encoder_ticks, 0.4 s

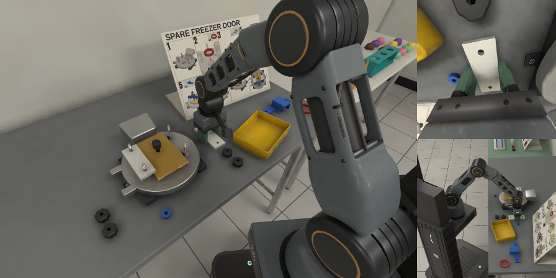R joints 65 33 104 0 43 -9, 251 -416 14, 0 0 -100, 84 55 0, 46. Torso joints 456. Base. Camera 311 108 529, -8 -70 -71, -100 9 2
2792,2423,3230,2051,2537,1948,46,456,0,0,2048

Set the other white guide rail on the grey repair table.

2791,2421,3228,2051,2541,1949,55,456,0,0,2048
